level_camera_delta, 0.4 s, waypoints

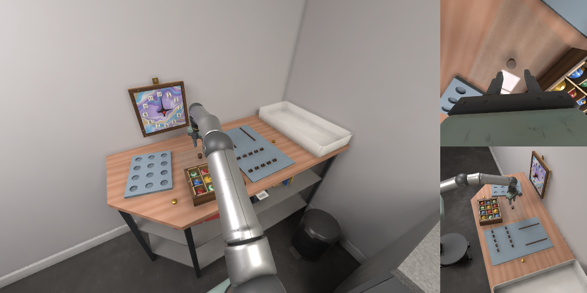R -117 607 767, 0 100 -1, 89 0 -46, 46. Camera 703, 0 62 78, 100 0 0

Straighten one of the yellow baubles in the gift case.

R535491453495531502473
